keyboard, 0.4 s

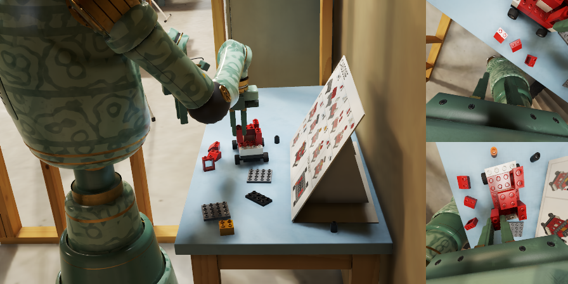R 25 602 1352, 0 100 -1, 100 0 4, 15. L -131 572 1407, 0 100 1, 28 1 -96, 34. Base. Camera 1440, -3 42 91, 100 8 0

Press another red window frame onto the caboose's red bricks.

R> d2 f5 w1 x15
